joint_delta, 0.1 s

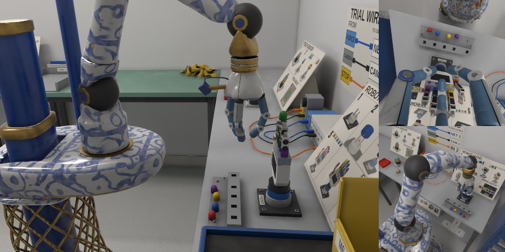R joints 33 15 11 103 -3 60 -90, 454 -171 1002, 2 -1 -100, 36 93 0, 25, tips 0 -20 146, 18 11 147, -18 10 146. Torso joints 500. Base. Camera 378 -903 1311, -7 93 -37, 100 6 -4

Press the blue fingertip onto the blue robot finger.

R524507506548496451402501t500500500i500500500m500500500 B500500500
